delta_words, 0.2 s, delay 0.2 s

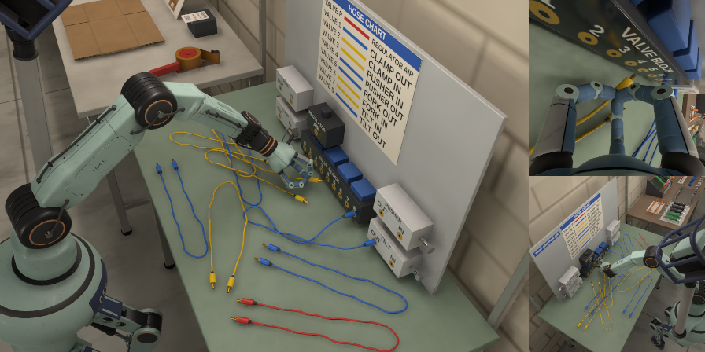R 128 1063 1084, 75 64 -17, 13 -39 -91, 2, tips 0 -10 133, 5 3 129, -9 6 133. Base. Camera 1105, 0 70 72, 100 0 0

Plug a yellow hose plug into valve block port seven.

R left 7 up 45 near 48 tipnear 7 ccw 9 close 2t500506496i497498498m508494494 B500500500
